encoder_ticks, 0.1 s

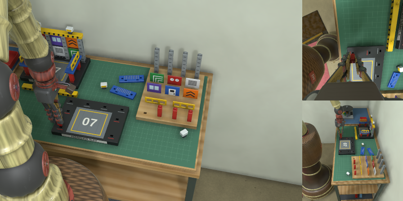R joints -16 5 44 113 -1 18 -71, 421 105 99, 0 0 -100, 100 -4 0, 15. Torso joints 289. Base. Camera -283 -338 1094, 64 10 -76, 16 -99 1
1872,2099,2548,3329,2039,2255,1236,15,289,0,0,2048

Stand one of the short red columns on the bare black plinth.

1872,2110,2552,3322,2044,2250,1231,7,289,0,0,2048
